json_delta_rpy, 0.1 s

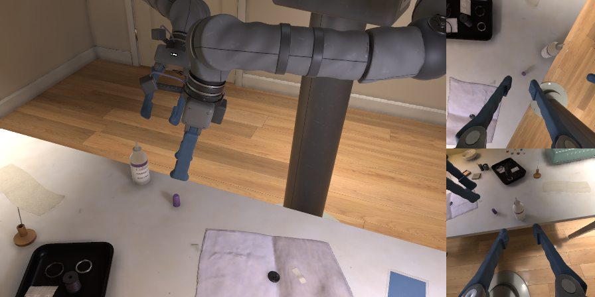R 488 -223 113, 69 15 -70, 21 -98 0, 58. L 614 -60 126, 13 -22 -97, -87 -50 0, 42. Camera 1079 330 607, -68 -43 -59, -55 84 1

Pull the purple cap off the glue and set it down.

{"done": true}
